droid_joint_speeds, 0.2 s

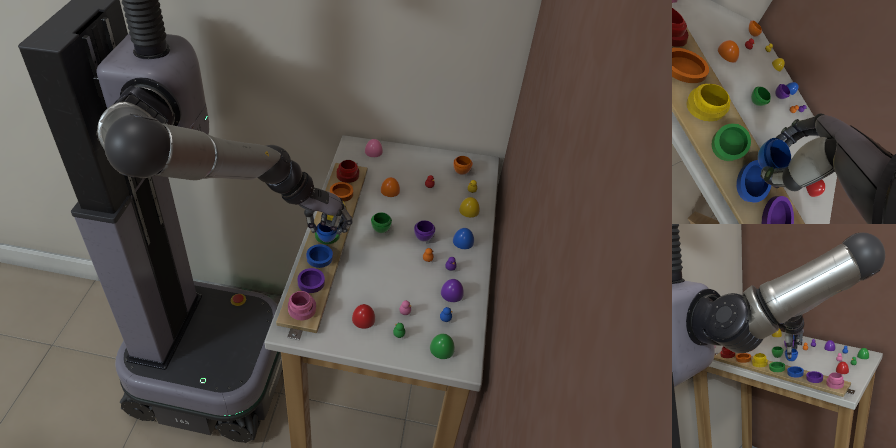R joints 142 48 24 137 -131 -39 88, 423 -120 900, 0 1 -100, 97 24 1, 36, tips 12 15 104, 20 63 105, 6 63 105, -8 36 47. Torso joints 739. Base. Camera 646 -999 1796, -16 70 -70, 97 23 0

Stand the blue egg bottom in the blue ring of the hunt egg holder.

[-0.16, 0.21, -0.12, 0.01, -0.36, -0.03, 0.03, 0.74, 0.000, 0.000, 0.000, 0.000, 0.000, 0.000, 0.000, 0.000, 0.000, 0.000, 0.000, 0.000, 0.000, 0.000, 0.000, 0.00]
